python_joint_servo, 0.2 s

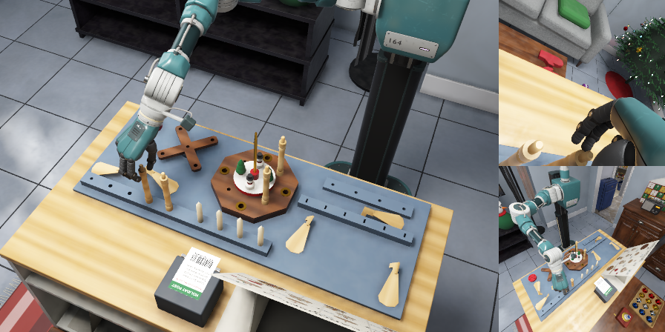R joints 102 60 -118 68 79 -44 37, 659 -478 960, 0 -2 -100, 94 -35 0, 25, tips 15 27 125, 24 68 125, 6 67 125, -10 40 66, -22 39 59. Torso joints 700. Base. Camera 1282 65 1948, -58 -25 -78, -40 92 1
arm.servo_j([1.785, 1.054, -2.063, 1.187, 1.382, -0.773, 0.644])
arm.gripper.move(0.025)
arm.move_thumb(0.015, 0.027, 0.125)
arm.move_index(0.024, 0.068, 0.125)
arm.move_middle(0.006, 0.067, 0.125)
arm.move_ring(-0.010, 0.040, 0.066)
arm.move_little(-0.022, 0.039, 0.059)
torso.move(0.700)
base.move(0.000, 0.000, 0.000)

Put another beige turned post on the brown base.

arm.gripper.move(0.017)
arm.move_thumb(0.015, 0.032, 0.125)
arm.move_index(0.024, 0.064, 0.125)
arm.move_middle(0.006, 0.062, 0.125)
arm.move_ring(-0.010, 0.041, 0.066)
arm.move_little(-0.021, 0.040, 0.059)
